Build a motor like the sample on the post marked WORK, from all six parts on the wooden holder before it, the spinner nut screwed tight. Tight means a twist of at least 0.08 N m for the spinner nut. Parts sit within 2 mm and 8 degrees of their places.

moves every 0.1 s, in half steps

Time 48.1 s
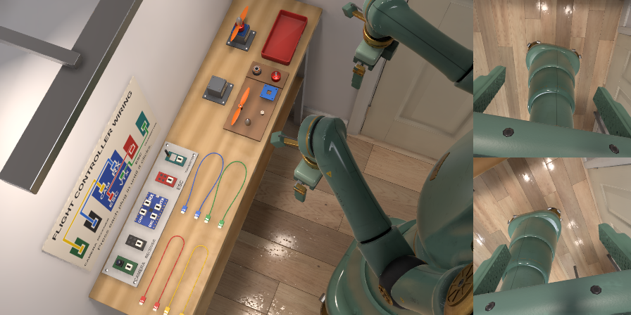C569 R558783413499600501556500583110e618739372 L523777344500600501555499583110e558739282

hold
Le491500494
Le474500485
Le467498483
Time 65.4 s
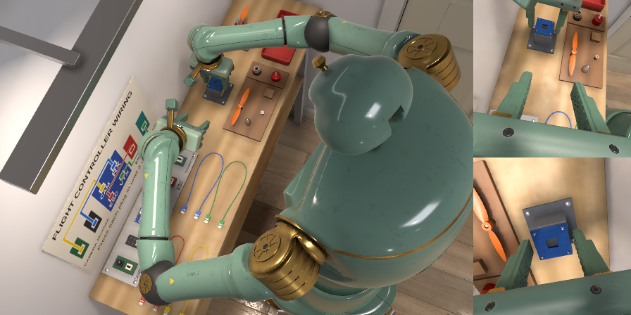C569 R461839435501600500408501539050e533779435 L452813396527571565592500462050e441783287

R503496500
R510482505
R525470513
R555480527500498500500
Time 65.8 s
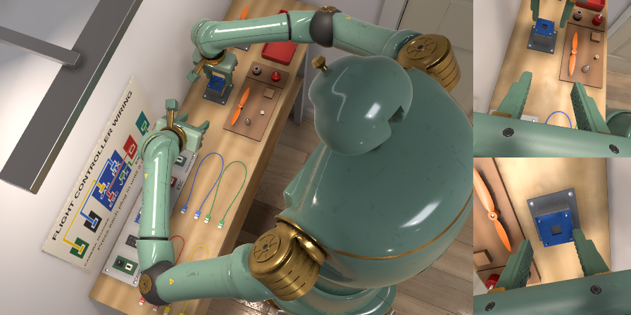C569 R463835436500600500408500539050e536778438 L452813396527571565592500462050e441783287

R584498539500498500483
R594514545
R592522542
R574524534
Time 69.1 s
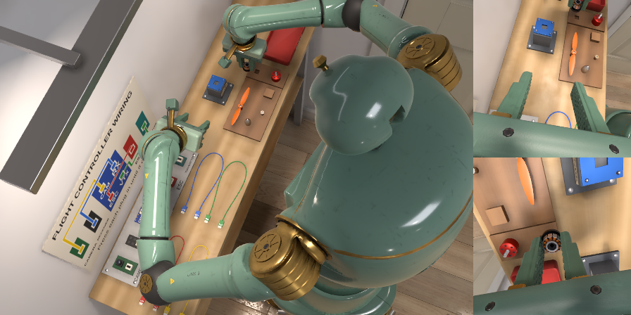C569 R481833444500600500407500537022e554778448 L452813396527571565592500462050e441783288

R430452462
R428466462e427488468
R429480461
R442490466
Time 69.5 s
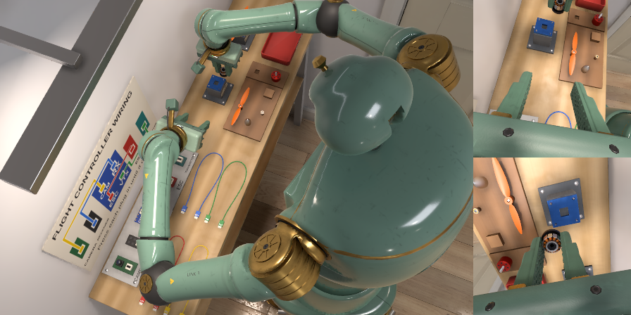C569 R466826436501600499407501537022e537775441 L452813396527571565592500462050e441783288

R459496477
R480500489
hold
hold
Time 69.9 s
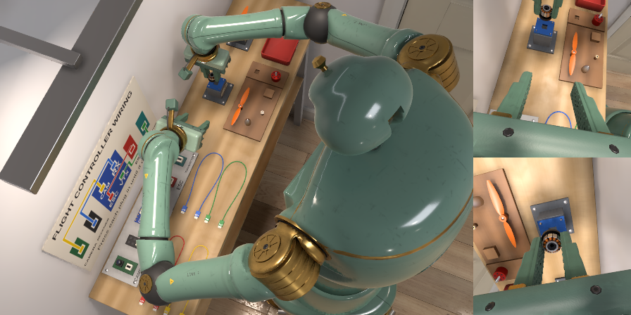C569 R460825433500600500407500537022e532774438 L452813396527571565592500462050e441783288

hold
R504518505
R506538510
R505538509
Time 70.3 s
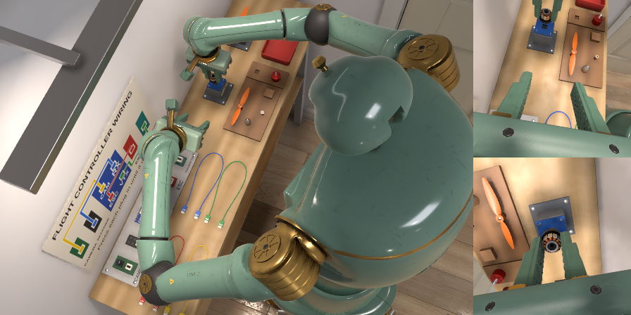C569 R460830434501600500407501537022e533776437 L452813396527571565592500462050e441783287

R505530506
R504520505
R501514502
R502510499
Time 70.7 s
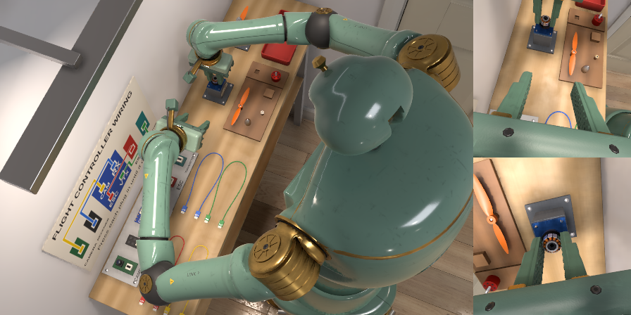C569 R461835435500600500407500537022e533778436 L452813396527571565592500462050e441783287

R502508499
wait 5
R501498502
hold
hold
R501498502500500500514
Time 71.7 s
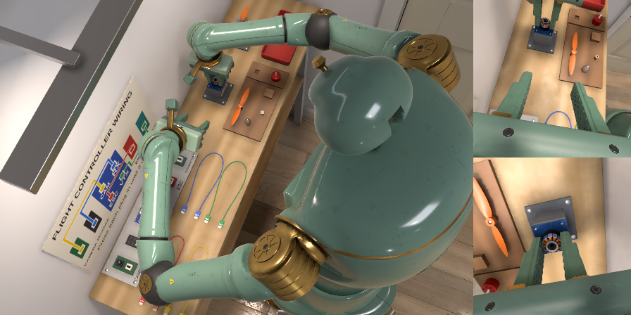C569 R461836435500600500407500537022e533778436 L452813396527571565592500462050e441783287

R501498502500500500510
hold
hold
R502490499
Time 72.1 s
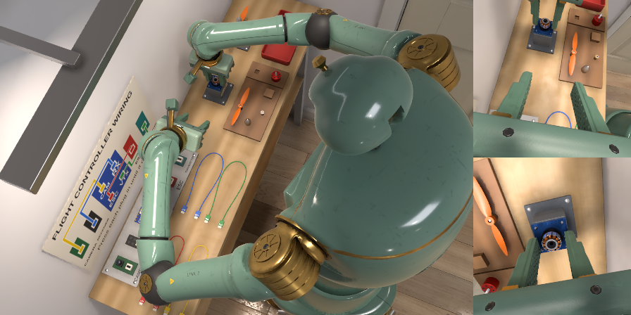C569 R461836435500600499407500537032e533778436 L452813396527571565592500462050e441783288

R503472497
R521468487
R549480471
R571498460500500500490
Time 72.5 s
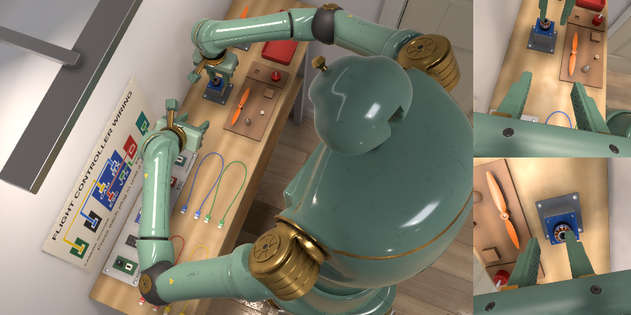C569 R466831432500600500407500537032e538778440 L452813396527571565592500462050e441783287

R579510453496500501500
R577524452489500502500
R572536451483500504500
R567544453478500505500
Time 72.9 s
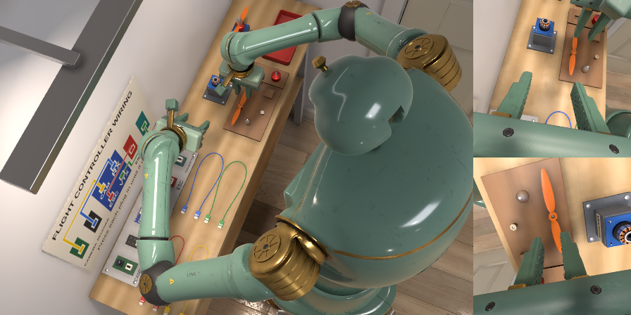C569 R482835422497600493407499537022e554784445 L452813396527571565592500462050e441783287

R564546455477500507500
R552544466481500506500
R528538481
R511528491496500501500
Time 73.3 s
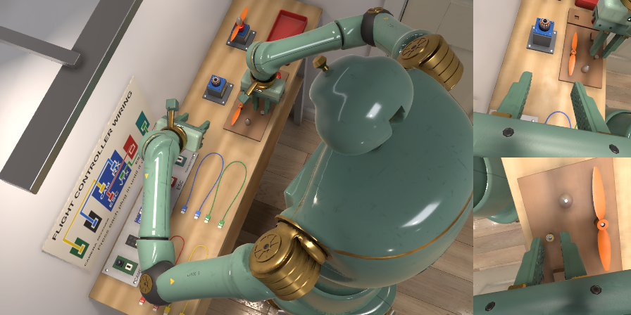C569 R493844415493598481407500537022e567790443 L452813396527571565592500462050e441783287

R503512495
R503502500
hold
hold
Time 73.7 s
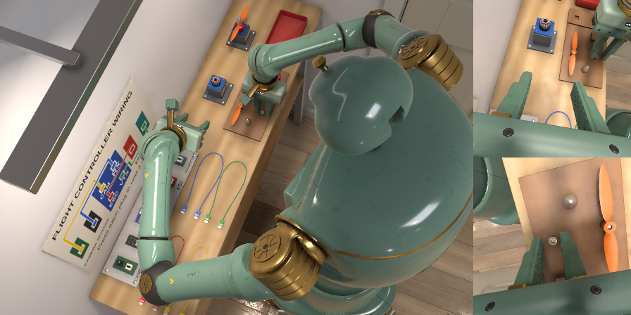C569 R493847415492598480407500537022e568791443 L452813396527571565592500462050e441783287

hold
R499500498
hold
R500500500
R500500500500500500486
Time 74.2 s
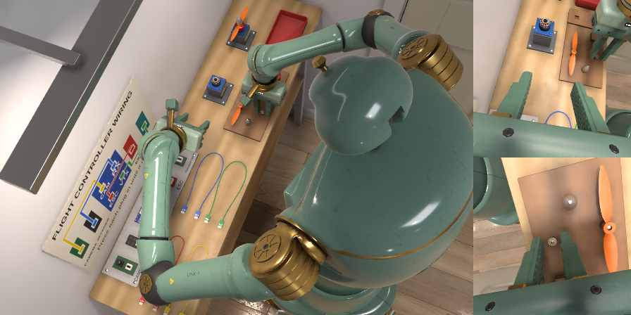C569 R493847415492598480407500537017e568791443 L452813396527571565592500462050e441783288

hold
R500498500
hold
R500498500500500500497
R502500499500500500505
R502500499
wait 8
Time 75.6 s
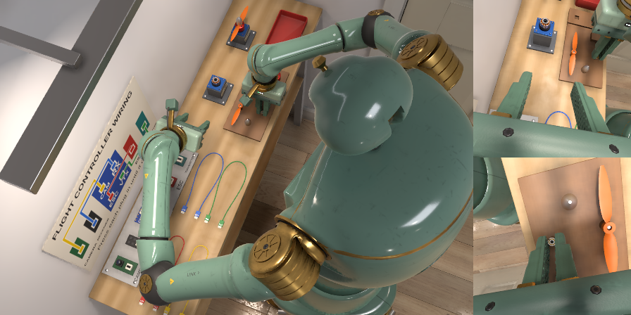C569 R493847415492598480407500537009e568791443 L452813396527571565592500462050e441783287

R499492498
R497482500
R491466505503500500500
R479452513504500499500e475484508
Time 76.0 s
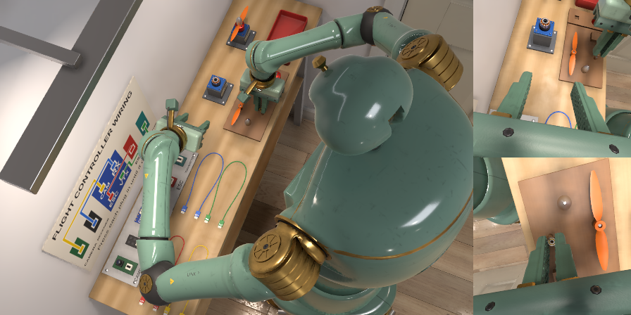C569 R492841416492598482407500537009e567789444 L452813396527571565592500462050e441783287

R456450525507500496500
R435456538510500494500
R424458544513500494500
R423462545515500495500
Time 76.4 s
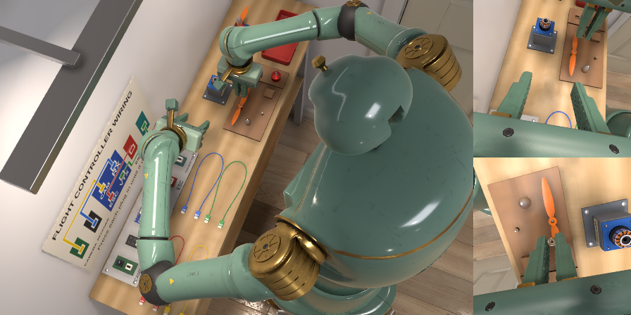C569 R477832424497599489407501537009e552783445 L452813396527571565592500462050e441783288

R423470545516500497500
R426482546516500497500
R439492537513500497500
R457496527510500499500
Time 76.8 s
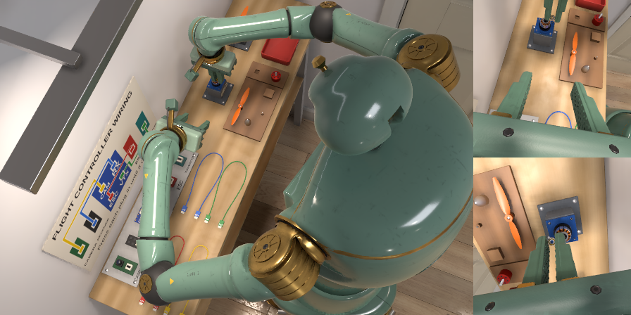C569 R462828433501600498407501537009e536776439 L452813396527571565592500462050e441783288

R478498514506500500500
R495500504
hold
hold
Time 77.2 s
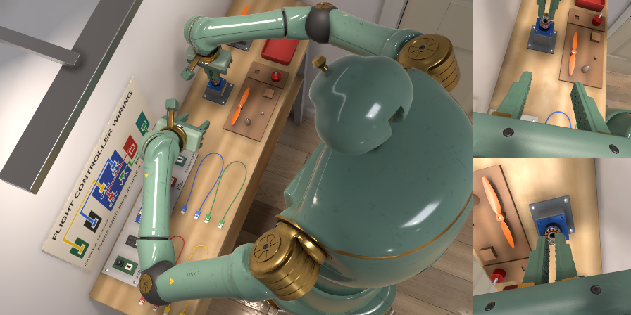C569 R461828434500600500407500537009e533775438 L452813396527571565592500462050e441783288

hold
R504514505
R505528509
R502522506
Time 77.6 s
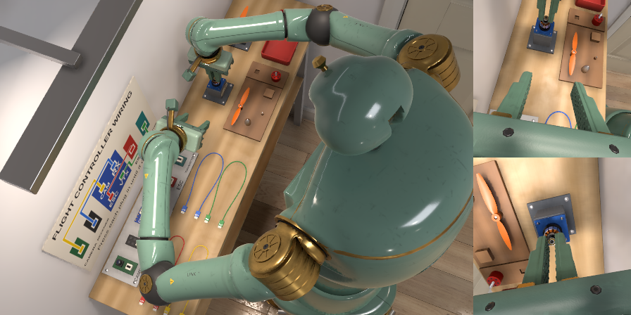C569 R461832435501600500407501537009e533776437 L452813396527571565592500462050e441783287

R501508502
R502502499
R500502497
hold
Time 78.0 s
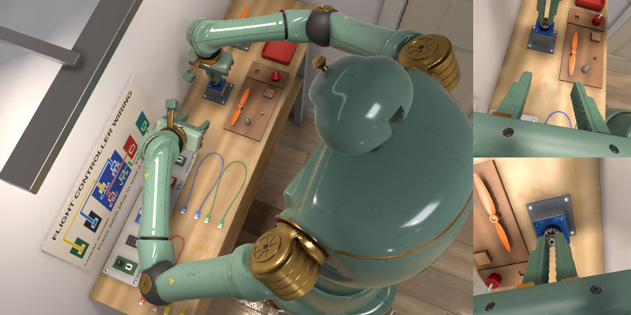C569 R461833435500600500407500537009e533776437 L452813396527571565592500462050e441783287

R500500497
hold
hold
hold
R500500500500500500514
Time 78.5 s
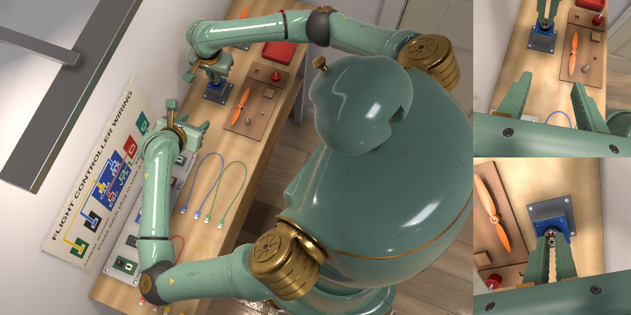C569 R461833435500600500407500537009e533777437 L452813396527571565592500462050e441783288

R500500500500500500510
hold
hold
hold
hold
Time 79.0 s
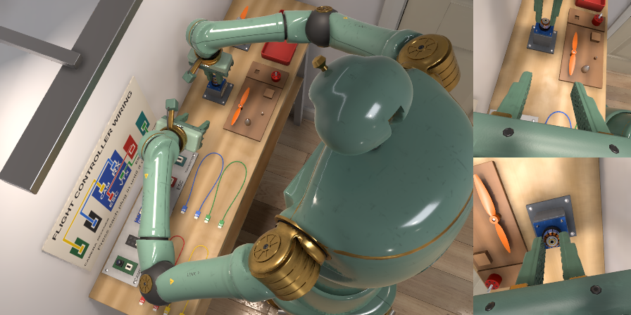C569 R461833435500600500407500537019e533777437 L452813396527571565592500462050e441783288

R517488501
R536480506
R566488512
R591500517500500500521
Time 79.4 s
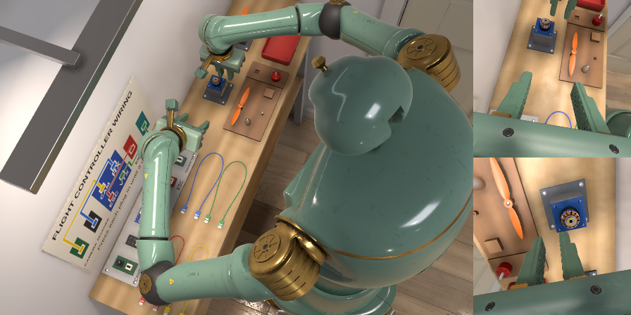C569 R469830436500600500407500537019e541777442 L452813396527571565592500462050e441783288

R602510520
R602518520
R601524519
R597526517e592510515
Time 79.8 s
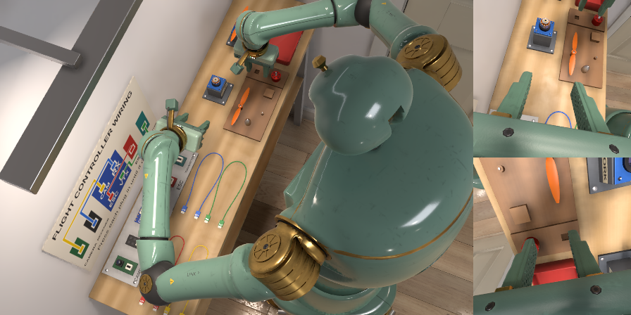C569 R493835441499600501407499537040e563779450 L452813396527571565592500462050e441783287

R578522514
R556516510499500498500
R528508505
R508502501
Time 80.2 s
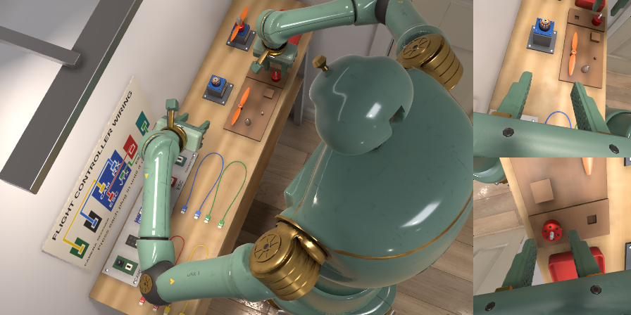C569 R503838443500600500407499537040e575780452 L452813396527571565592500462050e441783287

hold
hold
R502516499
R502532499
R500540500
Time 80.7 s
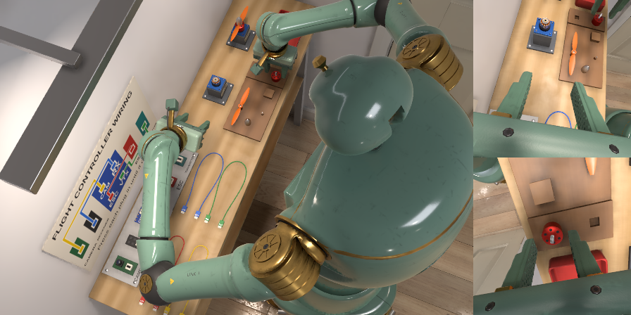C569 R503841443500600500407500537040e575782451 L452813396527571565592500462050e441783287

R501538502
R502524499
R502508499
hold
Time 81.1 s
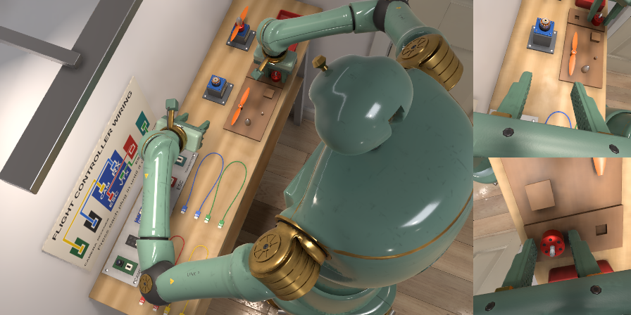C569 R503847443500600500407500537040e575784449 L452813396527571565592500462050e441783287

R500500500
R500500500500500500482
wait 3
R502498499500500500493
hold
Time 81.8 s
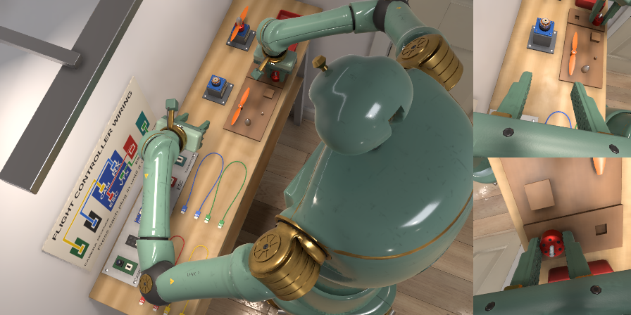C569 R503847443500600500407500537027e575784449 L452813396527571565592500462050e441783287

hold
R500492500500500500504
R497482500
R490466498
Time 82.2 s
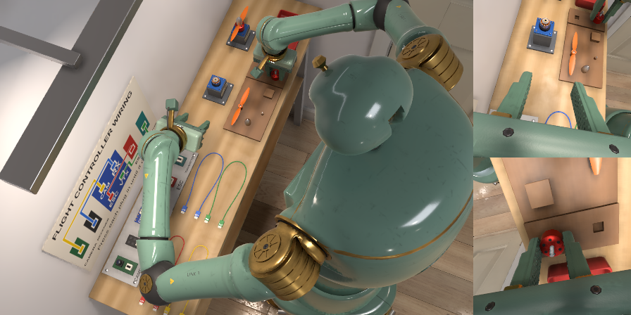C569 R503844443500600500407500537027e575783450 L452813396527571565592500462050e441783287

R479456494
R454456489
R429460482
R419460480
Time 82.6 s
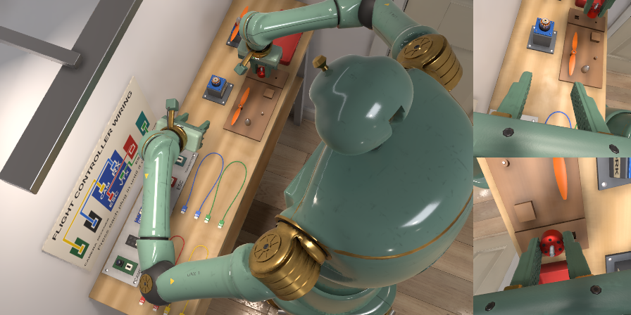C569 R491835440500600500407500537027e565781450 L452813396527571565592500462050e441783287

R419460480
R419464480
R418468478
R416476480
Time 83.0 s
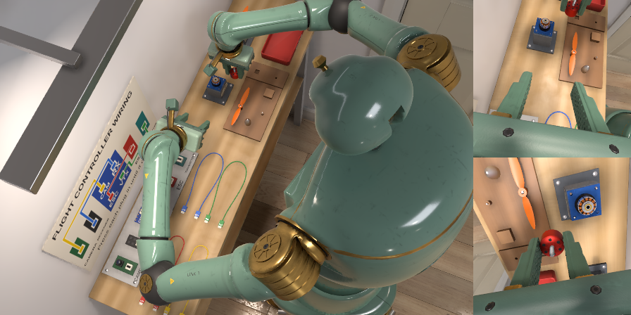C569 R473827435501600499407501537027e546777446 L452813396527571565592500462050e441783288

R419486480
R436494484
R457498490
R479500494
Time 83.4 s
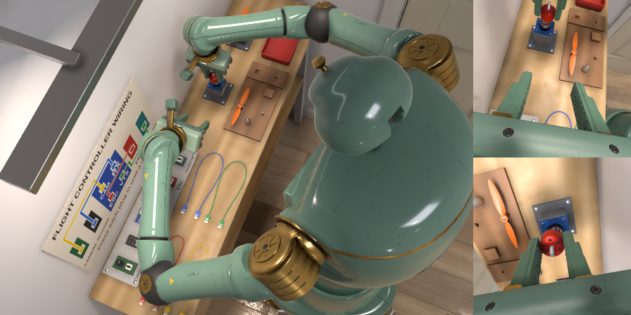C569 R460826432501600499407501537027e533774438 L452813396527571565592500462050e441783288

hold
R502498499501500502500
hold
hold
R500500500
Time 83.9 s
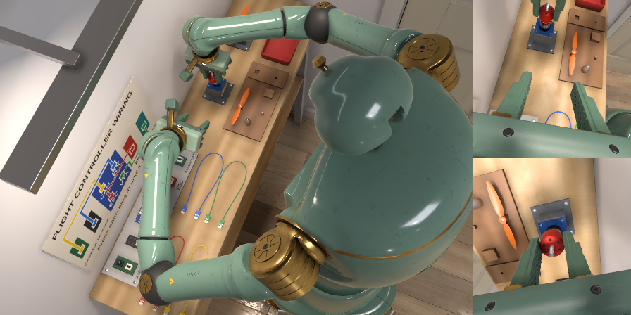C569 R460826432500600500407500537027e532774438 L452813396527571565592500462050e441783287

hold
R501500502
R505508509500496500500
R507518515500492500500
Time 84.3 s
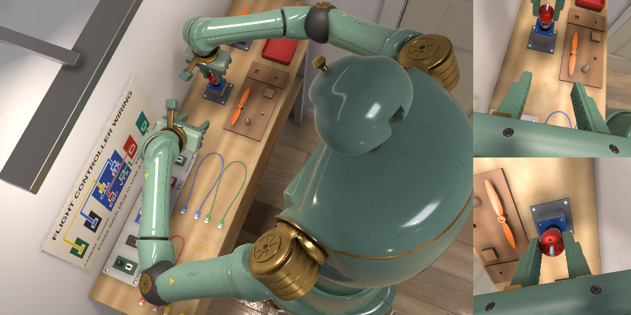C569 R460827433500600500407500536027e533774438 L452813396527571565592500462050e441783287

R506516510500494500500
R504512505
R501510502
R500510500
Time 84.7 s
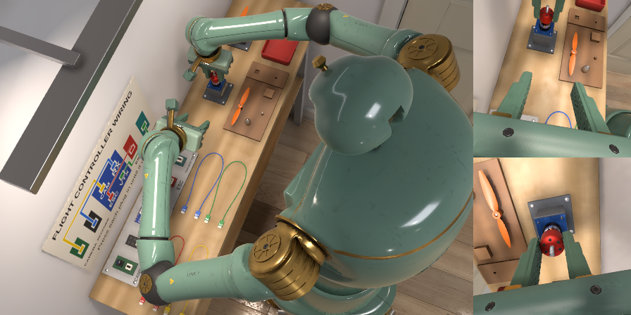C569 R461831435500600500406500534027e533776438 L452813396527571565592500462050e441783287

hold
hold
hold
R502512499
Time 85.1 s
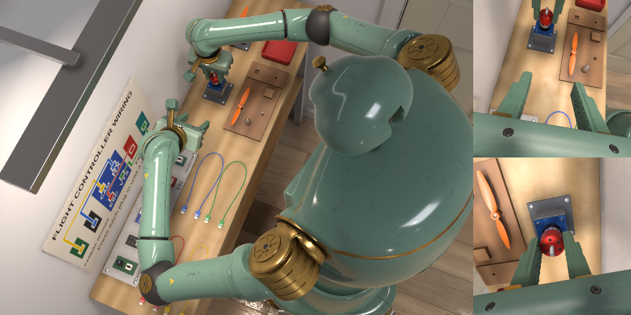C569 R461831435500600500406500534027e533776437 L452813396527571565592500462050e441783287

R502524499
R502520499
R500508500
hold
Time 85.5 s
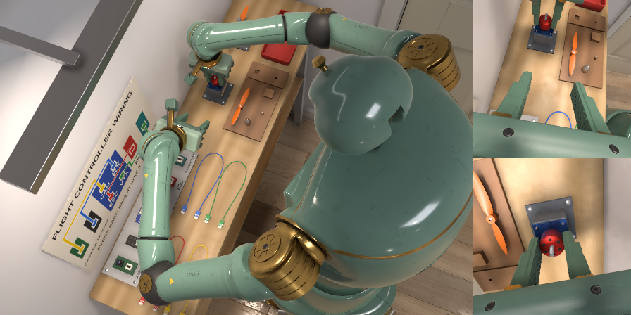C569 R461835435500600500406500534027e533777436 L452813396527571565592500462050e441783287

R502500499500500500515
R502500499500500500510
hold
hold
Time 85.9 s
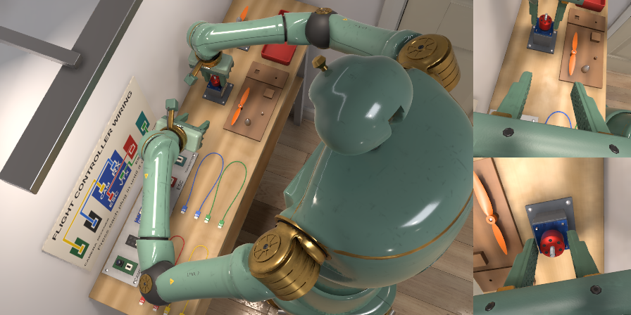C569 R461835435500600500406500534037e533777436 L452813396527571565592500462050e441783287

hold
hold
R500478500
R503458497
R520454483500502500500
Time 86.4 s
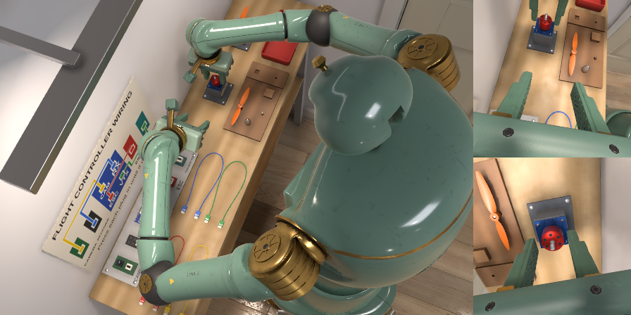C569 R461831434500600500406500534037e534776438 L452813396527571565592500462050e441783287

R538462465500504500488
R553486451500504500500
R561516445499506498500e545528512
R553548454
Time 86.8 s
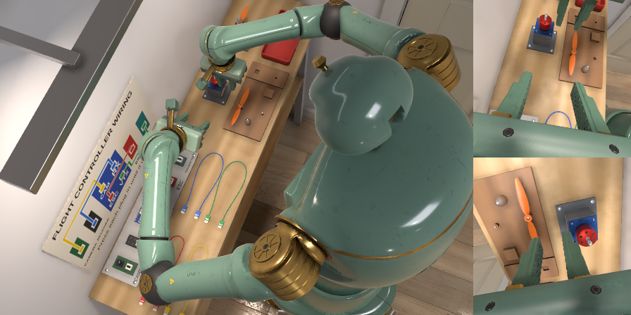C569 R472828425499600500407499537025e542778442 L452813396527571565592500462050e441783287

R538568467
R523562478
R514546488
R508524493
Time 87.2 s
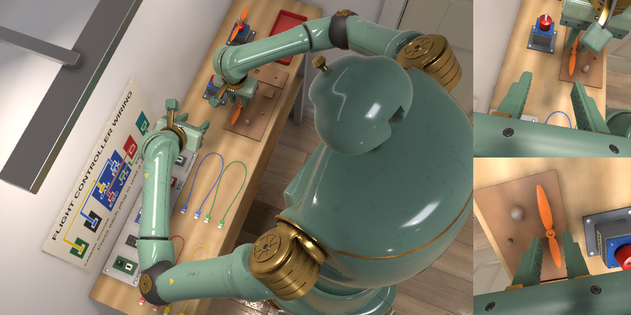C569 R477841420500600500407500538025e547786439 L452813396527571565592500462050e441783287

hold
hold
hold
R500514500
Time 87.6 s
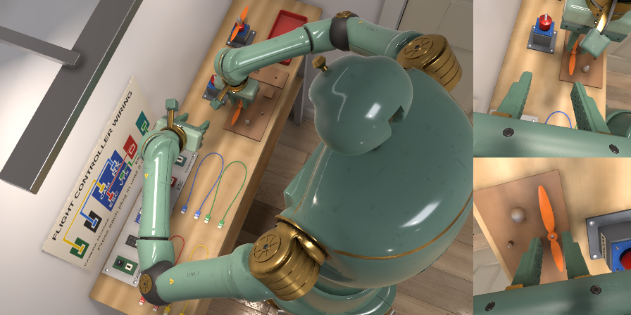C569 R477842420500600500407500538025e547786439 L452813396527571565592500462050e441783287

R500528500
R500522500
R500508500
R502502499
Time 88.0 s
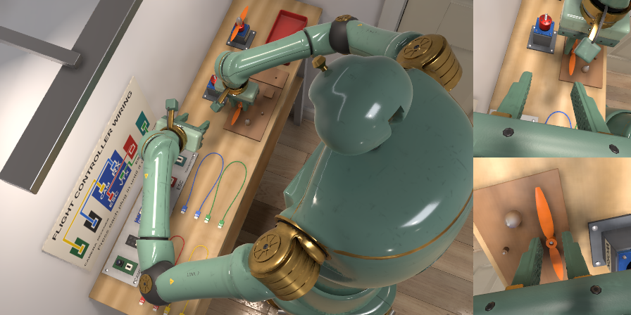C569 R477846420500600500407500538025e547788438 L452813396527571565592500462050e441783287

hold
hold
R500498500500500500484
hold
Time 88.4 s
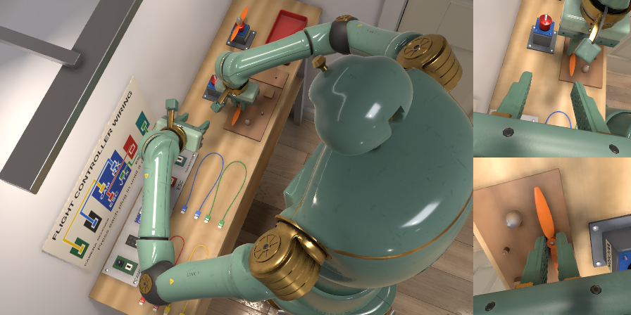C569 R477846420500600500407500538012e548788438 L452813396527571565592500462050e441783287

hold
R500500500500500500496
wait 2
R502492499
R500480500
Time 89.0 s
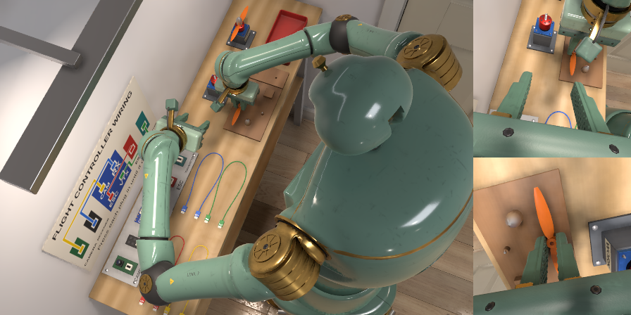C569 R478845420500600500407500538012e548788438 L452813396527571565592500462050e441783287

R495460504
R489442509
R477428520
R465424533
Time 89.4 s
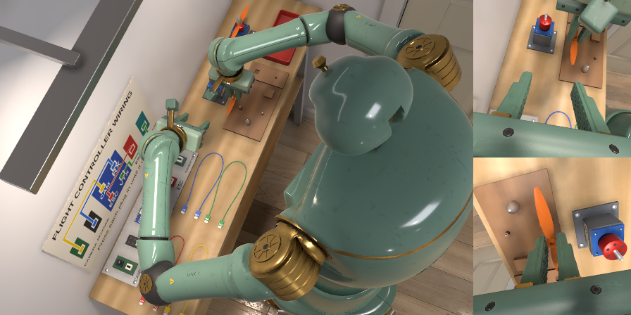C569 R474832423500600500407500538012e545782441 L452813396527571565592500462050e441783287

R450440546
R439462552
R447480546501500502500
R463492534
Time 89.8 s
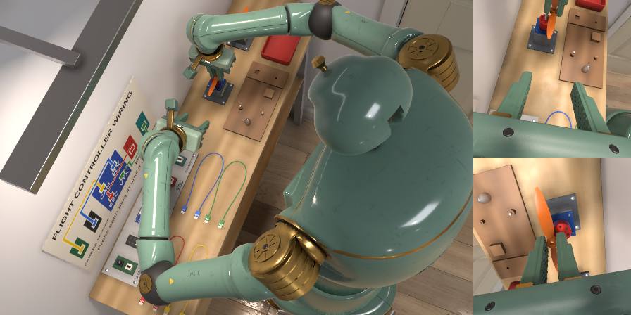C569 R462824433501600499407501538012e535774440 L452813396527571565592500462050e441783288

R482498518
hold
hold
hold
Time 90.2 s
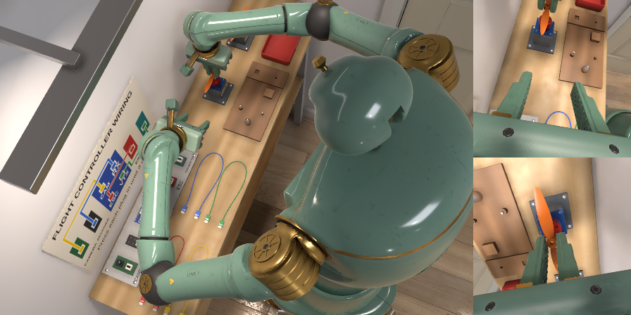C569 R461824435500600500407500538012e533773439 L452813396527571565592500462050e441783288

R503508500500496500500
R501514502500492500500
R500514500500494500500
R500512500
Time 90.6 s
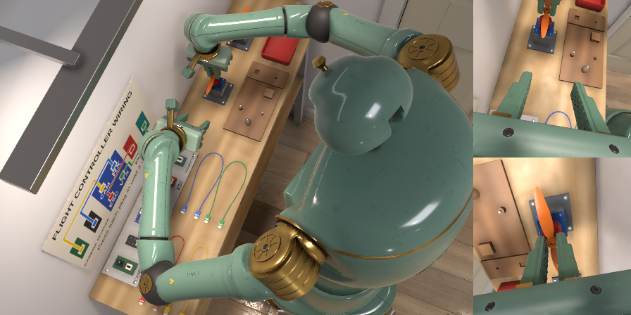C569 R461827435500600500406500534012e533774439 L452813396527571565592500462050e441783287

R502510499
R502512499
R502518499
R502522499
